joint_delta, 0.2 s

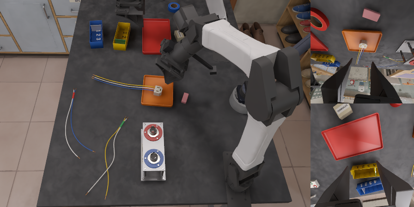R joints 1 27 73 82 90 0, 399 -296 115, -3 -1 -100, -1 100 0, 75. L joints 61 11 97 51 116 46, 283 -12 112, 54 -8 -84, 17 98 2, 52. Camera 332 535 771, -1 -55 -84, -100 -5 4

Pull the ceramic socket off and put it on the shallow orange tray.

L504498495510504504499
